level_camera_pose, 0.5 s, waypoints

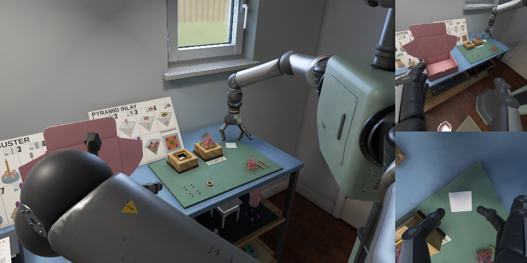R 196 691 1331, 0 100 -1, 100 0 4, 62, tips 0 -41 145, 23 100 132, 0 38 146, -23 100 132. L -147 333 431, -1 49 87, 100 0 1, 126, tips 0 76 145, 23 -74 147, 0 -74 147, -23 -74 147. Base. Camera 750, 1 44 90, 100 -2 0
R549673583500600499600500504062t500500500i500500500m500500500r500500500 L463583358499549587600500501126t500500500i500500500m500500500r500500500 B500500500

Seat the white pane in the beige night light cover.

R549674583501600500600499504061i500504497r500504497 L464583358499549587600501501126
